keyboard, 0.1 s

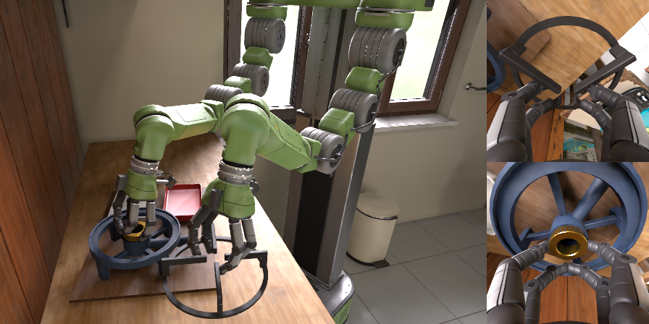R -250 488 615, -26 94 -22, 65 1 -76, 50, tips 19 -32 146, 18 34 146, -18 5 139, -18 -5 139. L -33 422 460, -18 95 -25, 81 -1 -59, 43, tips 18 29 146, 18 -30 146, -18 -31 146, -18 29 146. Base. Camera 582, 2 44 90, 100 -4 0

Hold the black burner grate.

R> x15 thumb 0 -17 8 index 1 23 15 middle 0 9 6 ring 0 -9 6 L> x15 index -1 0 0 middle -1 0 0
